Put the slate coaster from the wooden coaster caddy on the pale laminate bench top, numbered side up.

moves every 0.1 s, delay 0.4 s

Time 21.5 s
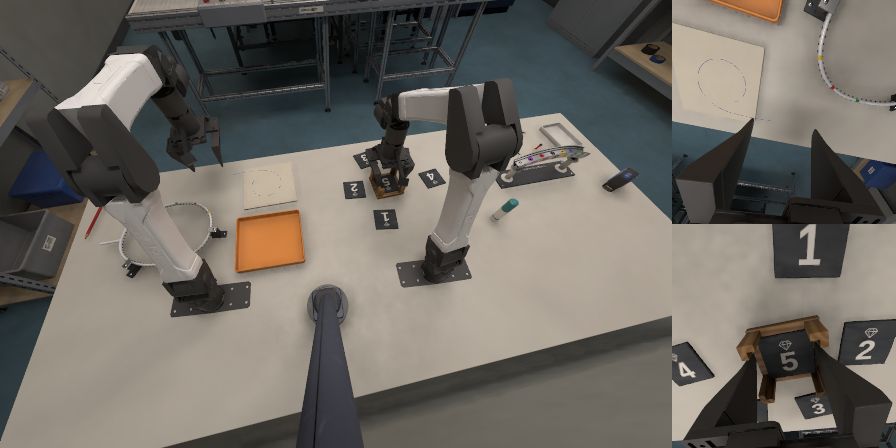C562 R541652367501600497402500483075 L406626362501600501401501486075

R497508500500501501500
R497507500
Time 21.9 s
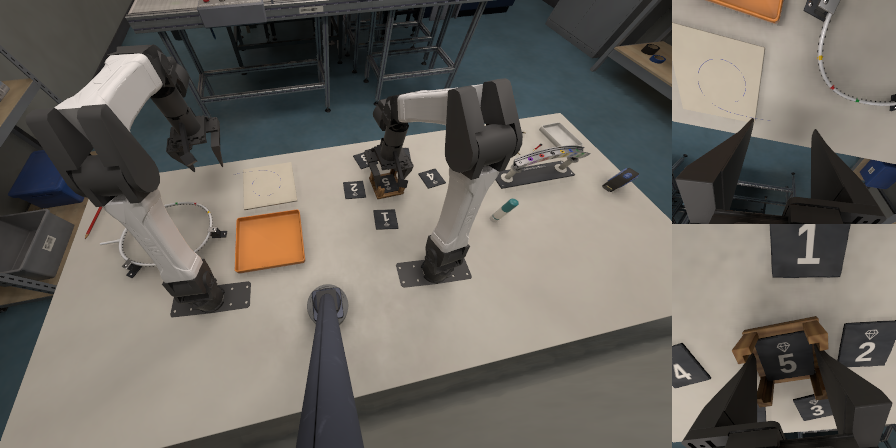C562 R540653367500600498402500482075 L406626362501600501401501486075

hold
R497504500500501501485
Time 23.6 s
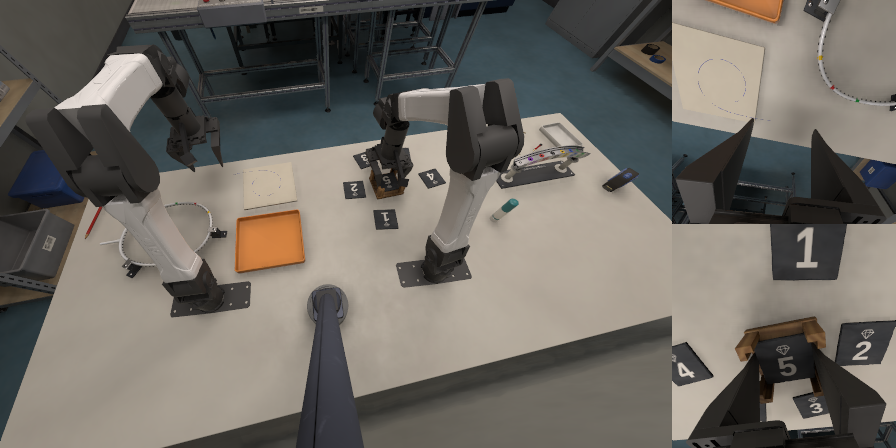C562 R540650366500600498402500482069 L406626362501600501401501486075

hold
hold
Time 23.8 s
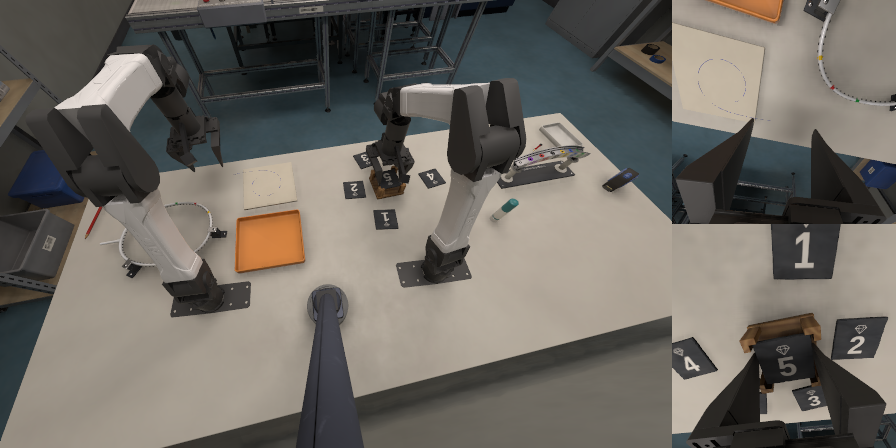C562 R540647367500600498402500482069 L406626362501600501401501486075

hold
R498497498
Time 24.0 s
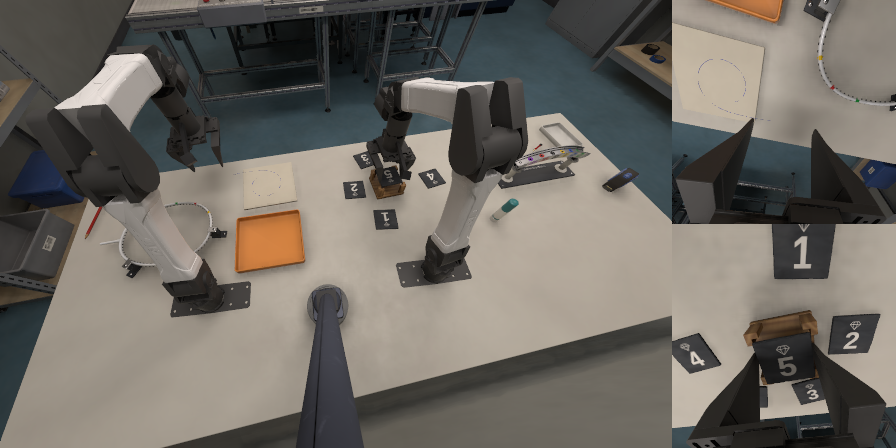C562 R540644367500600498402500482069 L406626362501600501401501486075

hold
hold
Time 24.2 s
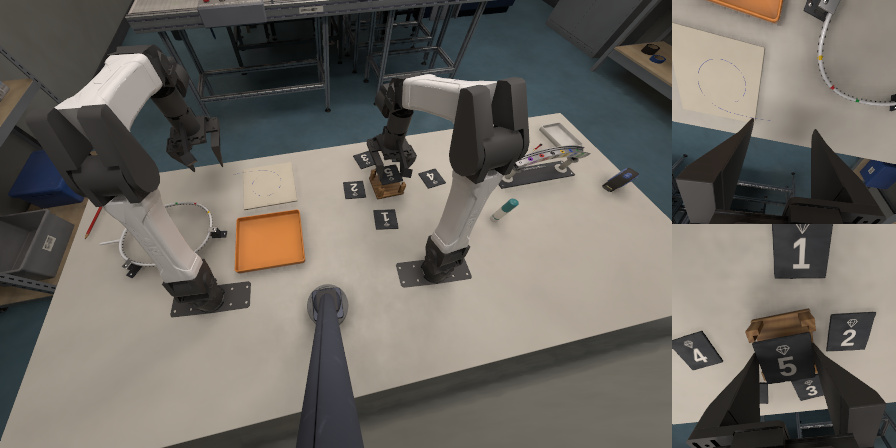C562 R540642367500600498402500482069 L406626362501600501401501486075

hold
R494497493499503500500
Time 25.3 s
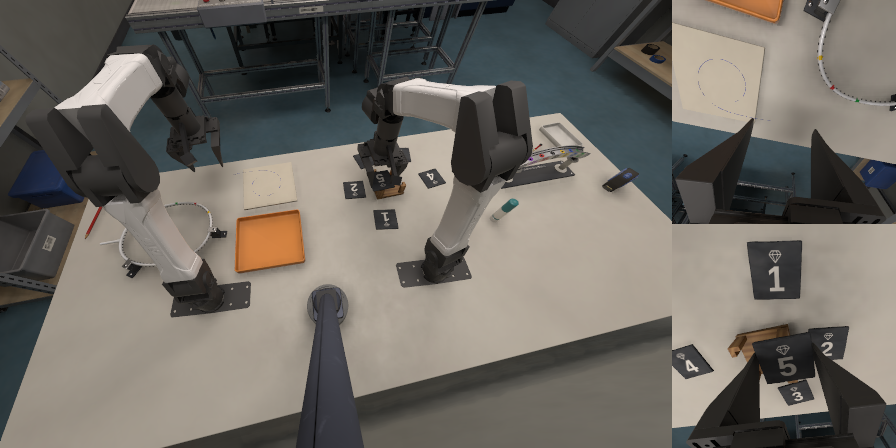C562 R531641358500600498401500483069 L406626362501600501401501486075

R470537477501501501500
R483538484500501500500
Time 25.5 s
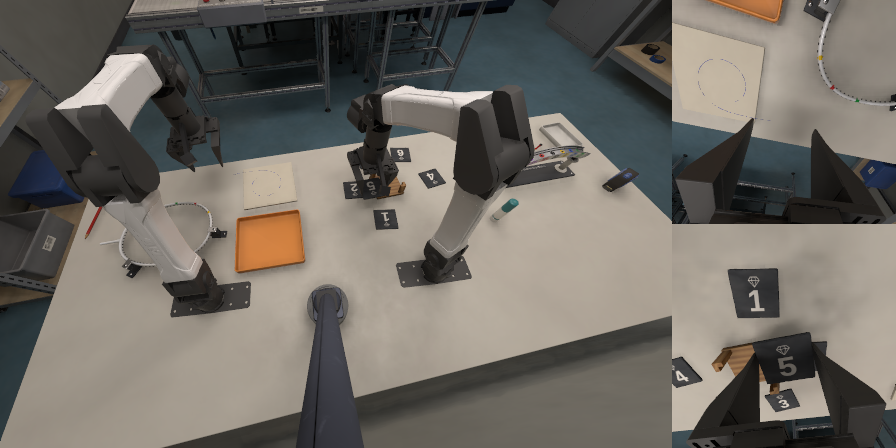C562 R523640350500600498401500483069 L406626362501600501401501486075

R492531492
R495522498501502501500
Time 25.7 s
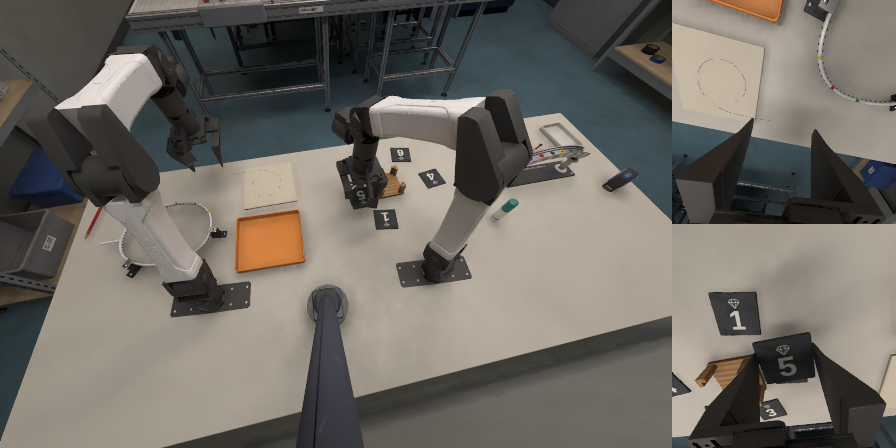C562 R516642343499600499402499483069 L406626362501600501401501486075

R496515501501502501500
R497510501
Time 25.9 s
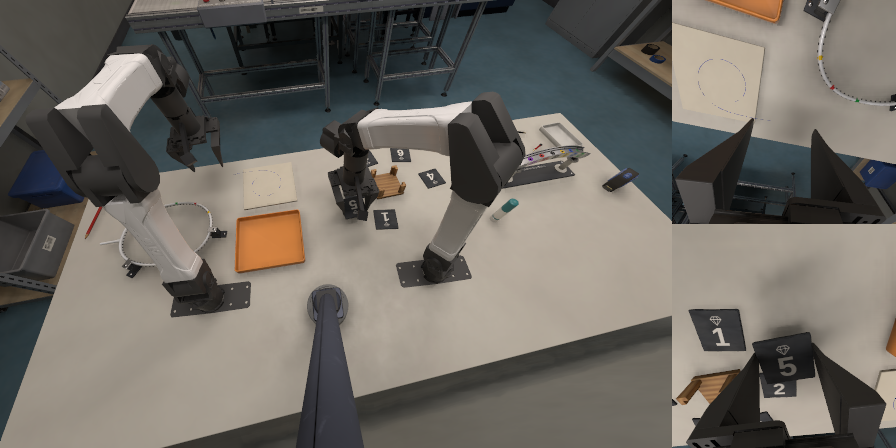C562 R511647338500600498402500482069 L406626362501600501401501486075

R498507500
hold
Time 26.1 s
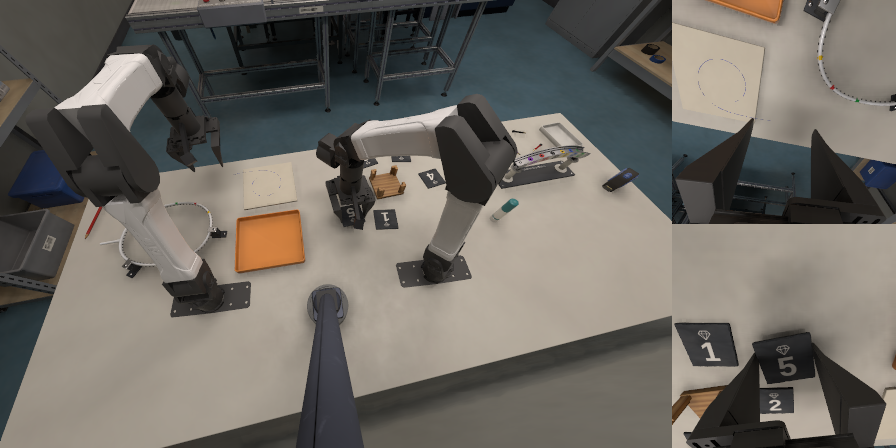C562 R510654335501600497402501482069 L406626362501600501401501486075

R499503500500501500500
hold
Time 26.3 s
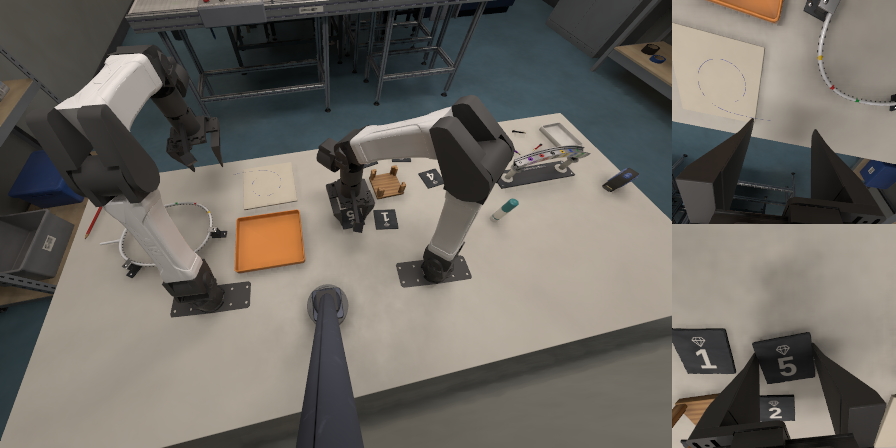C562 R510655335501600497402501482069 L406626362501600501401501486075

hold
R499503501500501500510
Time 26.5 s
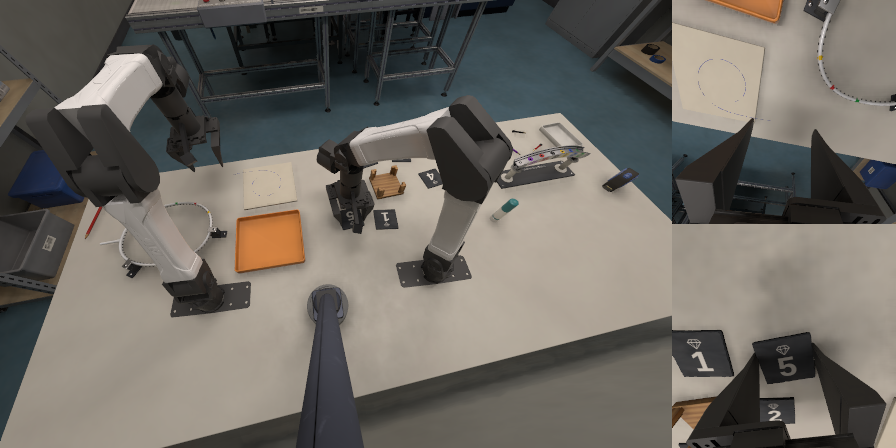C562 R510656335501600497402501482069 L406626362501600501401501486075

hold
hold
hold
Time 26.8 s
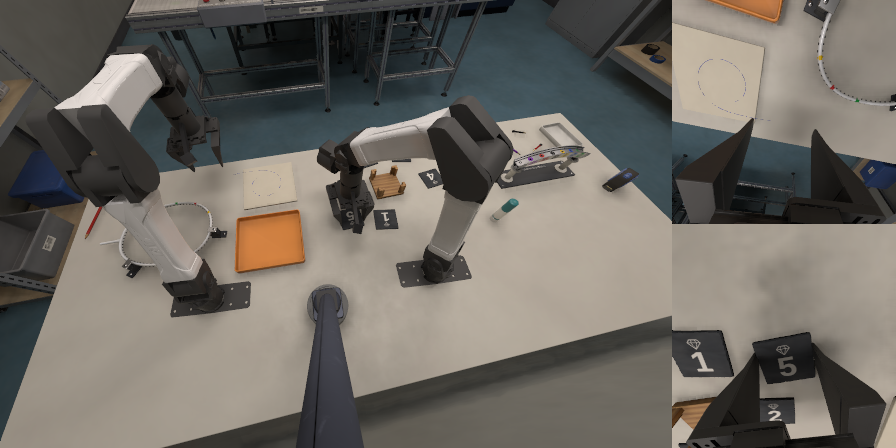C562 R510656335501600497402500482069 L406626362501600501401501486075

R498501500500501500500
R503495497499501499500
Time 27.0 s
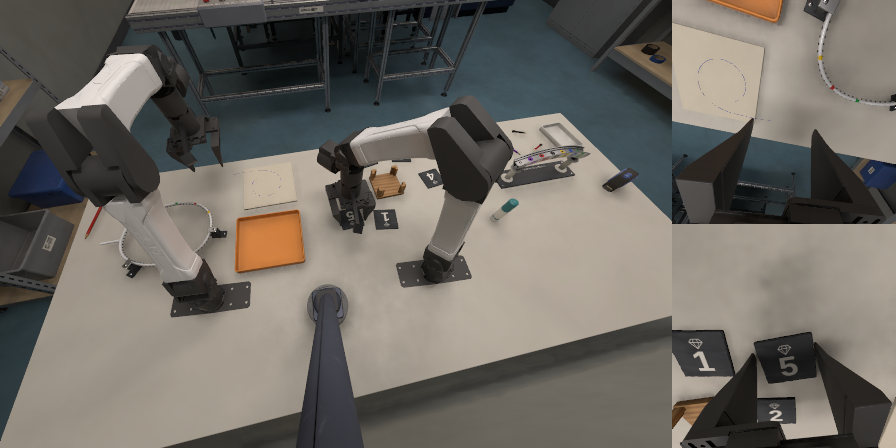C562 R510656335501600497402501482075 L406626362501600501401501486075

R507486493497501497500
R510470490496501495500
R510455490495501495500
R507447492497501496500
R504445494498501498500
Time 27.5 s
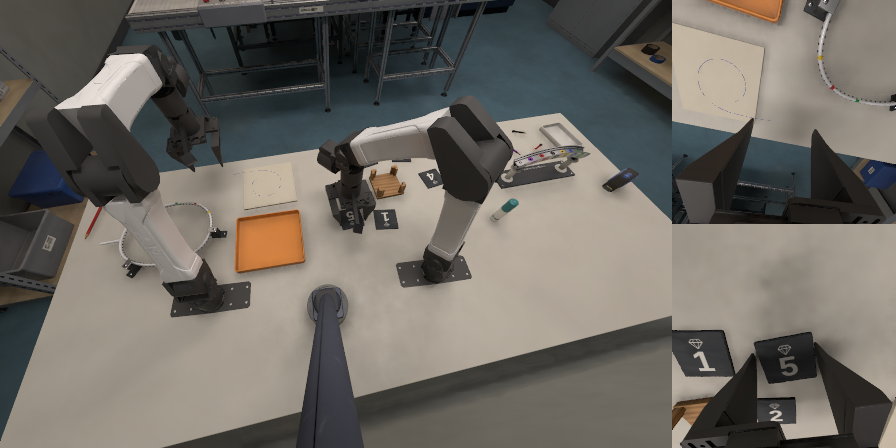C562 R511656335502600497402501482075 L406626362501600501401501486075

R501454496499501499500
R501466498500501500500
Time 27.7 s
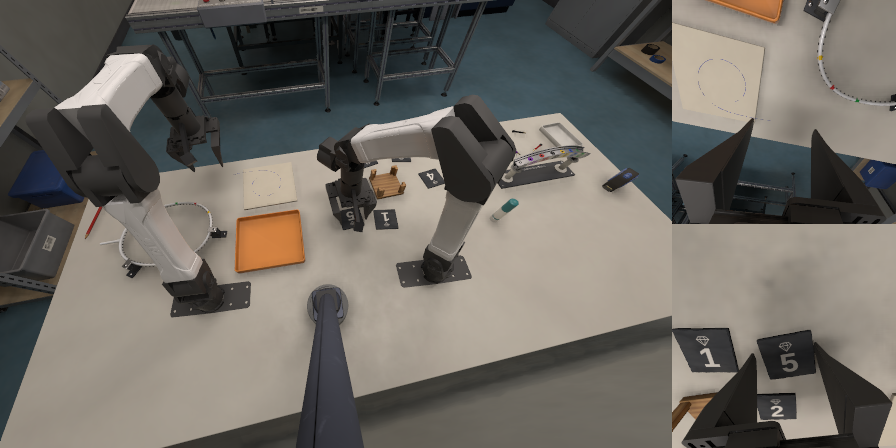C562 R511652335502600497402502482075 L406626362501600501401501486075

R502480498
hold
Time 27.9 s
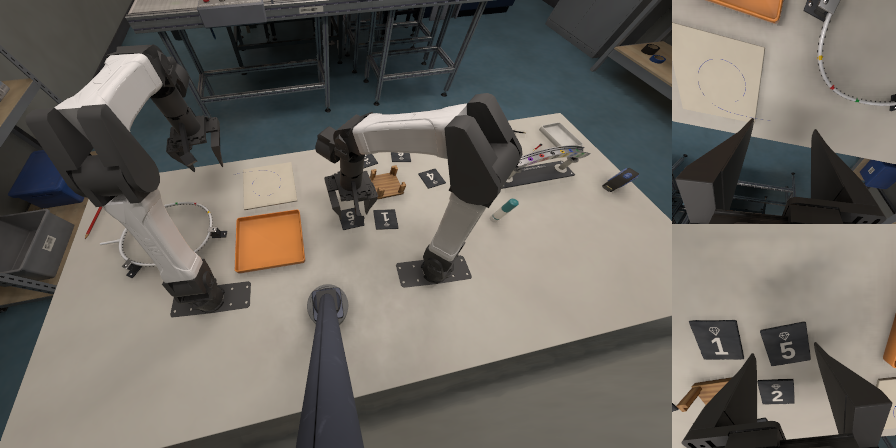C562 R510642335502600497402501482075 L406626362501600501401501486075

hold
hold
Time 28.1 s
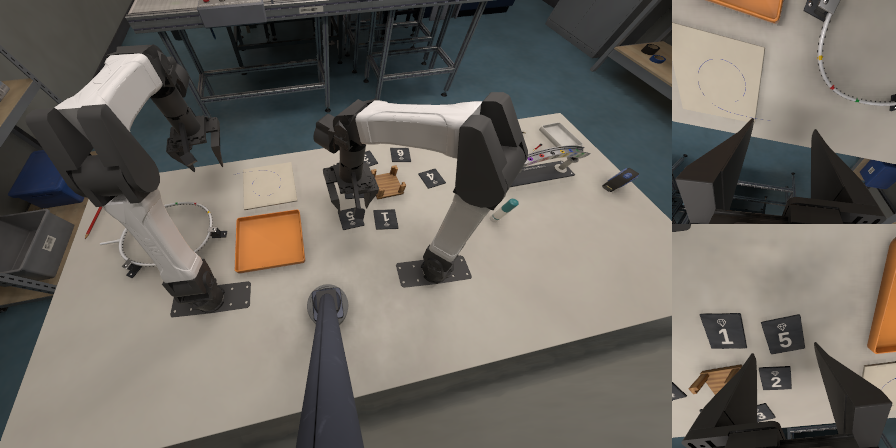C562 R509637336501600498402500482075 L406626362501600501401501486075

hold
hold
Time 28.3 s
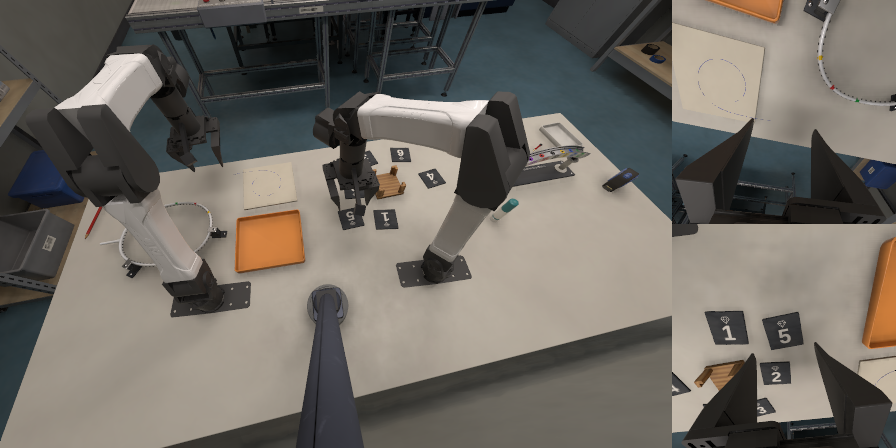C562 R510634336501600498402500482075 L406626362501600501401501486075

hold
hold
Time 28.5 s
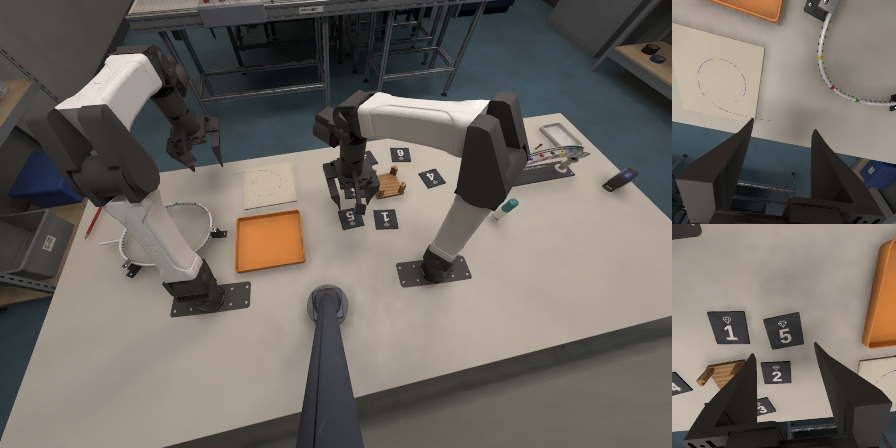C562 R510634335501600498402501482075 L406626362501600501401501486075

hold
hold
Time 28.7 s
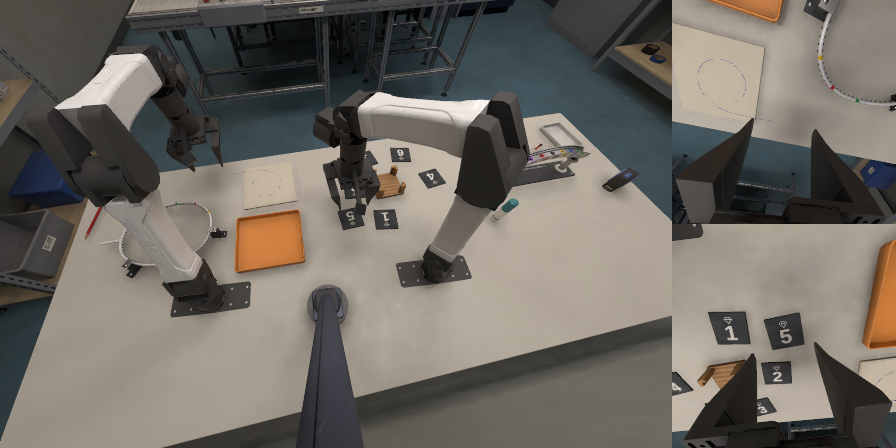C562 R510634335501600498402501482075 L406626362501600501401501486075

hold
hold
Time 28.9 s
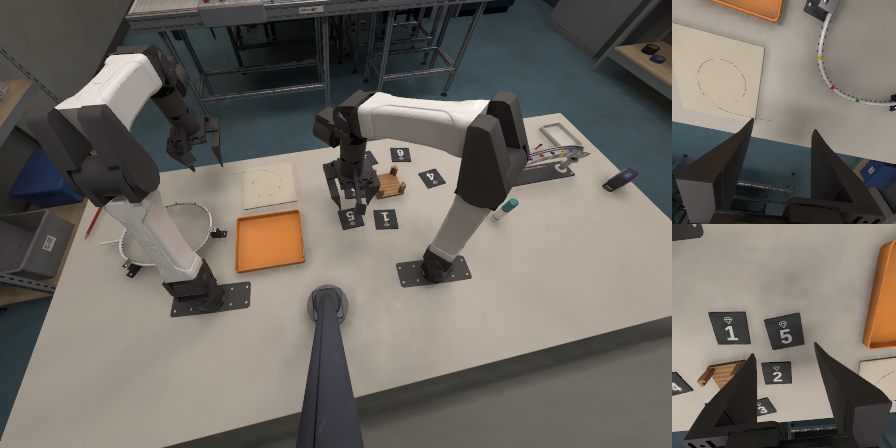C562 R510634335501600498402501482075 L406626362501600501401501486075

hold
hold
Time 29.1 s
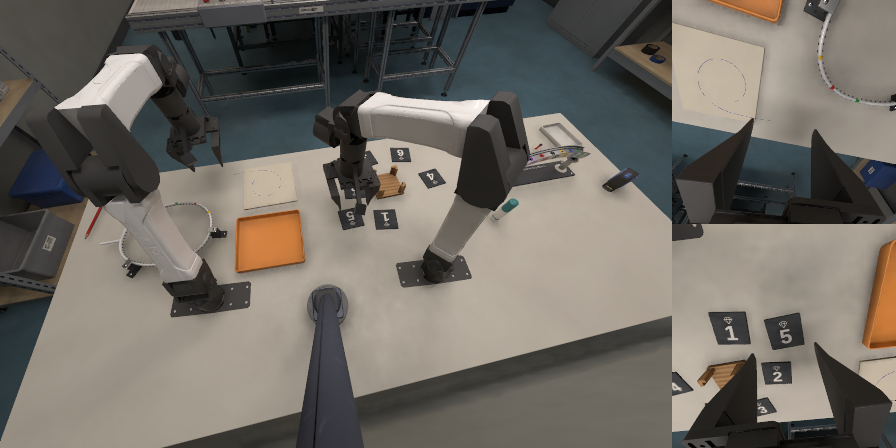C562 R510634335501600498402501482075 L406626362501600501401501486075

hold
hold
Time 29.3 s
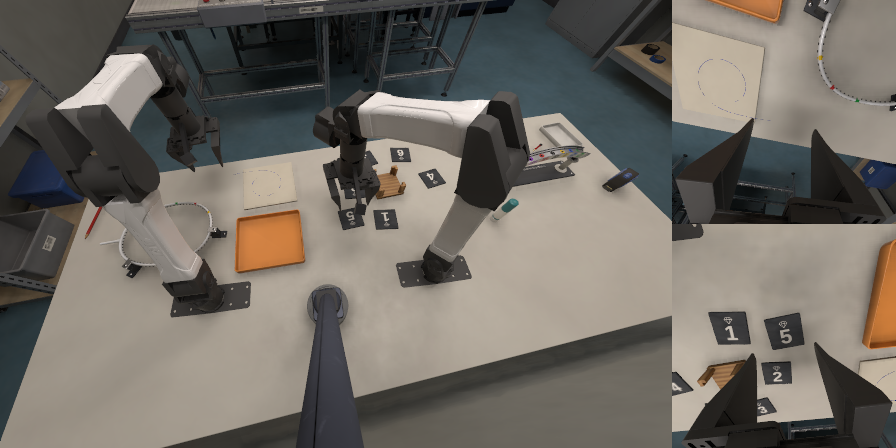C562 R510634335501600498402501482075 L406626362501600501401501486075

done
